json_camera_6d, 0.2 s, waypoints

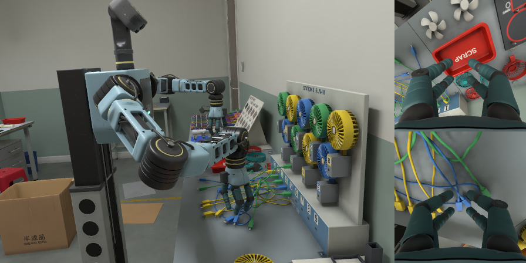R 125 234 946, 7 97 21, 47 16 -87, 22, tips 18 -19 131, 19 19 131, -19 20 131, -19 -19 131. L 99 13 1419, 7 97 22, 48 -22 85, 26, tips 18 21 131, 19 -21 131, -19 -21 131, -19 21 131. Base. Camera 1288, -7 -97 -22
{"right": {"position": [0.125, 0.234, 0.946], "rotation": [0.881, -0.159, 0.445, 0.467, 0.157, -0.870], "gripper": 0.022, "thumb": [0.018, -0.019, 0.131], "index": [0.019, 0.019, 0.131], "middle": [-0.019, 0.020, 0.131], "ring": [-0.019, -0.019, 0.131]}, "left": {"position": [0.099, 0.013, 1.419], "rotation": [-0.872, -0.046, 0.487, 0.484, -0.224, 0.846], "gripper": 0.026, "thumb": [0.018, 0.021, 0.131], "index": [0.019, -0.021, 0.131], "middle": [-0.019, -0.021, 0.131], "ring": [-0.019, 0.021, 0.131]}, "base": [0.000, 0.000, 0.000]}

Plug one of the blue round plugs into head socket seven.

{"right": {"position": [0.124, 0.236, 0.945], "rotation": [0.881, -0.158, 0.446, 0.469, 0.158, -0.869], "gripper": 0.022, "thumb": [0.018, -0.020, 0.131], "index": [0.019, 0.018, 0.131], "middle": [-0.019, 0.019, 0.131], "ring": [-0.019, -0.019, 0.131]}, "left": {"position": [0.099, 0.013, 1.419], "rotation": [-0.872, -0.046, 0.486, 0.484, -0.224, 0.846], "gripper": 0.026, "thumb": [0.018, 0.021, 0.131], "index": [0.019, -0.021, 0.131], "middle": [-0.019, -0.021, 0.131], "ring": [-0.019, 0.021, 0.131]}, "base": [0.000, 0.000, 0.000]}
